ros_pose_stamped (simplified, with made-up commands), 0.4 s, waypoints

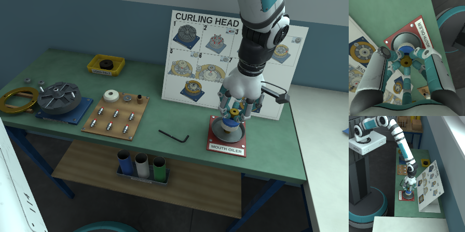R 642 -18 101, 0 0 -100, -68 73 0, 28, tips 0 -24 146, 22 -7 145, 13 17 146, -11 17 146, -22 -7 147. Base. Camera 231 -208 542, 45 49 -75, 76 -65 3
pose: {position: {x: 0.6420, y: -0.0175, z: 0.1013}, orientation: {x: -0.364, y: 0.931, z: 0.001, w: 0.000}}
gripper: {position: 0.0282}
thumb: {thumb_x: 0.0000, thumb_y: -0.0241, thumb_z: 0.1460}
index: {index_x: 0.0221, index_y: -0.0073, index_z: 0.1452}
middle: {middle_x: 0.0134, middle_y: 0.0171, middle_z: 0.1462}
ring: {ring_x: -0.0113, ring_y: 0.0171, ring_z: 0.1464}
little: {little_x: -0.0221, little_y: -0.0067, little_z: 0.1468}
base: {forward: 0.0000, left: 0.0000, turn_left: 0.000}

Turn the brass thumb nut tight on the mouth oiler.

pose: {position: {x: 0.6418, y: -0.0175, z: 0.1016}, orientation: {x: -0.568, y: 0.823, z: 0.000, w: -0.002}}
gripper: {position: 0.0340}
thumb: {thumb_x: 0.0000, thumb_y: -0.0251, thumb_z: 0.1460}
index: {index_x: 0.0231, index_y: -0.0072, index_z: 0.1462}
middle: {middle_x: 0.0154, middle_y: 0.0201, middle_z: 0.1462}
ring: {ring_x: -0.0144, ring_y: 0.0206, ring_z: 0.1465}
little: {little_x: -0.0240, little_y: -0.0077, little_z: 0.1468}
base: {forward: -0.0007, left: -0.0002, turn_left: 0.000}
